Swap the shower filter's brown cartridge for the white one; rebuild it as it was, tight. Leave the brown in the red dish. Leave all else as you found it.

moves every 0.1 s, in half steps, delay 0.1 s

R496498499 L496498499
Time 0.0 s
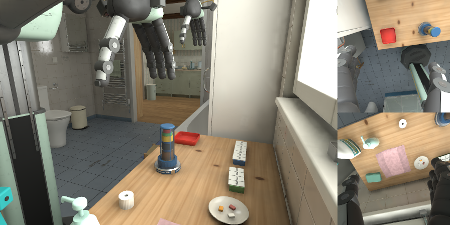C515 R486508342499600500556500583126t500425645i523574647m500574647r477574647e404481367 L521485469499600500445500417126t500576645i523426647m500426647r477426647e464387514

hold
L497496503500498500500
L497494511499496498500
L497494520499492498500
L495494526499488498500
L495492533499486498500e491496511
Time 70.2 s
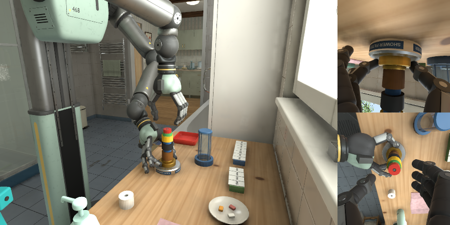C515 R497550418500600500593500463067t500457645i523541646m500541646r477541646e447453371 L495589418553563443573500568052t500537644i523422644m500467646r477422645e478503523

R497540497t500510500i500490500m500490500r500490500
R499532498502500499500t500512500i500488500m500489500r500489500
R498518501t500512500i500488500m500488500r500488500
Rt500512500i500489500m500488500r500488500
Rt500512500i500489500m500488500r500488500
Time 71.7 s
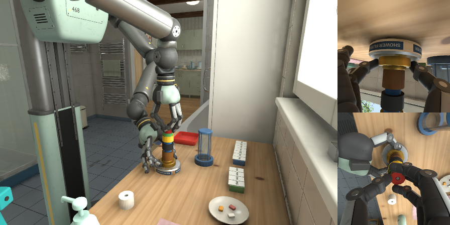C515 R496559418500600501593500463021t500488641i523502640m500526647r477502640e447458372 L495589418553563443573500568052t500537644i523422644m500467646r477422645e478503523

R502502493498498501500t500517492i500501502m500477493r500501502
R502504493498482501500t500513495i500503503m500479494r500502502
R502504493499462498500t500510497i500505503m500482495r500504503
R502504493499436498500t500506499i500506503m500484496r500506503e507482502
R500506494498414499500t500502500i500507502m500487496r500508503
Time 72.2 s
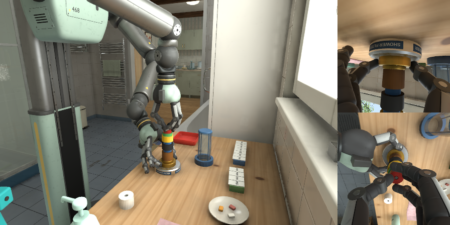C515 R496558418499600501597501476015t500490641i523504642m500523648r477503642e447457372 L495589418553563443573500568052t500537644i523422644m500467646r477422645e478503523

R503506495498400499500t500499501i500506502m500489497r500509503
R503506495499394498500t500498501i500506502m500491497r500508503e511476507
R503508495499388498500t500497502r500506502
R501508496499388498500t500498502i500504501
R501508496499388498500t500500501i500501500m500493498r500501500e512472511
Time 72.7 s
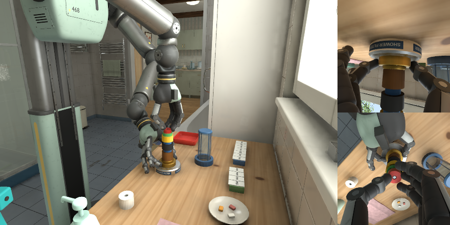C515 R496557417499600500578501563016t500487642i523512645m500520648r477512645e450449374 L495589418553563443573500568052t500537644i523422644m500467646r477422645e478503523

R503508497501390498500t500503500i500499500m500492498r500499500e515468514
R504508499502388499500t500504499i500498499r500498499
R504508499500390500500i500498499
R504508501499388498500m500491497
R505508503501388498500
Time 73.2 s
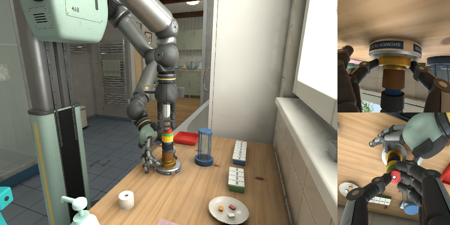C515 R496557416499600500497500600015t500487642i523512645m500520647r477513645e453441377 L495589418553563443573500568052t500537644i523422644m500467646r477422645e478502523

R504508505502386499500i500499500r500499500e506492513
R504508505502386499500t500504499m500490497e506502507
R502508508502386499500t500505499i500498500m500489497r500498500e501510504 Le498504499
R500508508500388500500i500499500r500499500e502508508
R498508509501386502500e504510507 Le498504501
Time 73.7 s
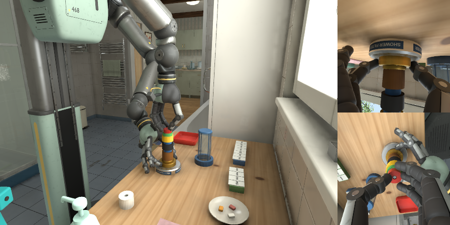C515 R497557416500600500413500549015t500488642i523511645m500520647r477511645e454437378 L495589418553563443573500568052t500537644i523422644m500467646r477422645e478503523

R499508511501388502500t500503500m500490497e504512505 Le496502499
R497508509501390502500t500502500i500501500m500491497r500501500e504506505 Le500496494
R495508510501388502500t500500501i500502501m500491498r500502501e504506505 Le502496491
R492508509501388502500t500499501m500492498e501510502 Le499500496
R492508507501386502500t500498501i500502501r500502501e504506505
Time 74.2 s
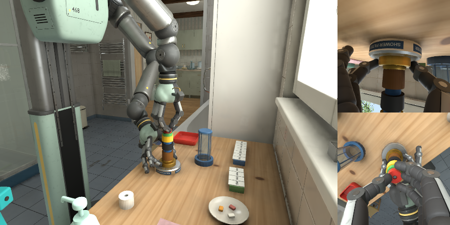C515 R498557416500600500419500441015t500488642i523511645m500521647r477511645e454437379 L495589418553563443573500568052t500537644i523422644m500467646r477422645e479502523

R492508507501386502500r500502500e503506503 Le496504499
R491508505501388502500t500497502i500502500m500493498r500502500e504506505
R490508503500396500500e501504504
R490508503500402500500t500499501i500501500m500492498e505498509
R490508501499424502500t500501501i500499500m500491498r500499500
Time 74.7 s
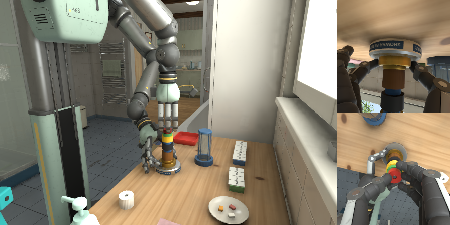C515 R498557417501600500508500400015t500488642i523513646m500521647r477514646e454437379 L495589418553563443573500568052t500537644i523422644m500467646r477422645e479503523

R492508500499446502500t500502500
R492508500498472501500
R491508498498490501500i500499500r500499500
Rt500499501
Rt500498501i500501500m500492498r500501500
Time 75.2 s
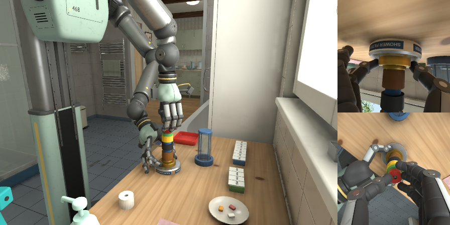C515 R497557418500600500548500412015t500488642i523512646m500521648r477513646e456434381 L495589418553563443573500568052t500537644i523422644m500467646r477422645e478502523

Rm500494498r500501500
Rt500499500i500501500m500498499
R493506498t500501500m500501500
Rt500499500
R493506498500502500500i500501500m500501500r500501500
R494506495500518500500t500498501i500502500m500501500r500502500
R496504493501540502500t500495501i500504500m500503500r500504500
R496504493499566502500t500488502i500509500m500506499r500508500
